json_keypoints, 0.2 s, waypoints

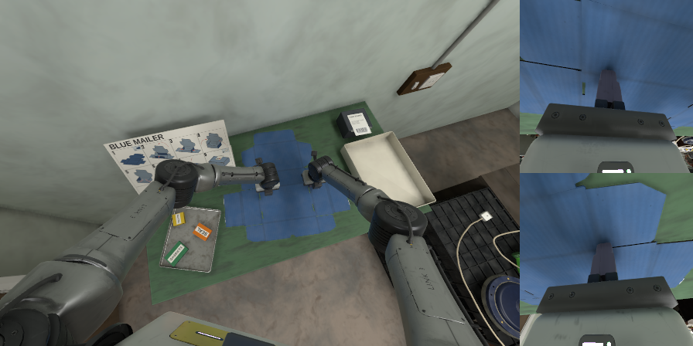R 552 -139 15, 0 0 -100, 37 -93 0, 0. L 479 47 15, 1 0 -100, 37 -93 0, 0. Base. Head 13 69. Camera 215 14 883, 35 8 -93, 23 -97 0
{"right": {"points": [551.9, -139.3, 135.0, 548.4, -129.8, 15.0, 555.9, -148.4, 15.0]}, "left": {"points": [478.3, 46.2, 135.1, 482.7, 37.2, 15.1, 475.3, 55.8, 15.1]}, "base": [0.0, 0.0, 0.000], "head": [0.230, 1.200]}

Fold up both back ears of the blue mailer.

{"right": {"points": [547.4, -148.3, 146.0, 543.4, -139.2, 26.0, 550.9, -157.7, 26.0]}, "left": {"points": [470.3, 41.0, 146.1, 474.0, 31.2, 26.2, 466.5, 49.7, 26.1]}, "base": [-0.3, -0.3, -0.001]}
